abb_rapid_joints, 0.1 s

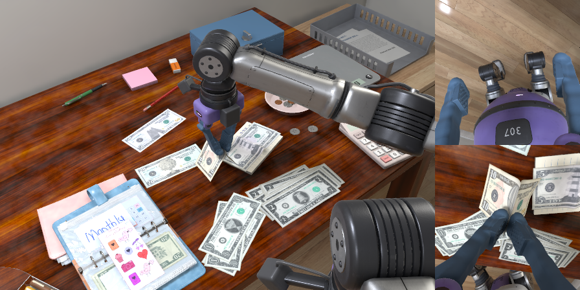R joints 80 34 -42 35 49 -105 39, 637 -494 104, 0 0 -100, -73 -68 0, 1. L joints 102 1 -79 79 -79 103 -99, 441 -57 220, 0 0 -100, 0 -100 0, 100. Torso joints 91. Camera 528 159 725, 13 -72 -68, -99 -14 -4
T_ROB_R: MoveAbsJ [79.8,33.7,-41.8,34.5,49.0,-104.9,38.6], vmax, fine, tool0;
T_ROB_R: g_MoveTo 1.4;
T_ROB_L: MoveAbsJ [102.5,1.2,-79.1,79.5,-79.5,103.0,-99.3], vmax, fine, tool0;
T_ROB_L: g_MoveTo 100.0;
Set_torso [91.4];

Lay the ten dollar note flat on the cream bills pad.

T_ROB_R: MoveAbsJ [80.5,38.8,-41.8,35.9,50.0,-106.6,26.9], vmax, fine, tool0;
T_ROB_R: g_MoveTo 0.0;
